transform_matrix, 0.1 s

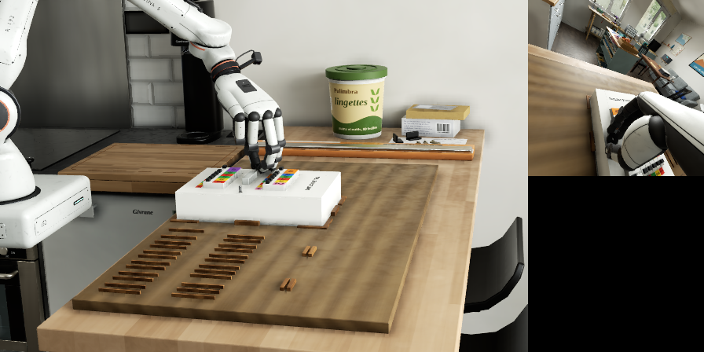R 578 197 100, 1 1 -100, 78 -63 0, 18, tips 21 46 176, 35 84 178, 8 85 177, -14 61 79, -31 60 72. Base. Camera 1034 -1577 544, -24 94 -25, 97 24 -4
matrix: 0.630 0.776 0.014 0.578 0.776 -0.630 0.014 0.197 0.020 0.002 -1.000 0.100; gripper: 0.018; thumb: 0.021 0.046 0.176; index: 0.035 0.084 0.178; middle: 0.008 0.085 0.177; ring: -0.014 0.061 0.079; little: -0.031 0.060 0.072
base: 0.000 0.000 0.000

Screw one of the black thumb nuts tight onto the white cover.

matrix: 0.853 0.521 0.011 0.578 0.521 -0.853 0.001 0.199 0.010 0.005 -1.000 0.099; gripper: 0.003; thumb: 0.024 0.058 0.173; index: 0.032 0.077 0.176; middle: 0.009 0.079 0.175; ring: -0.014 0.062 0.079
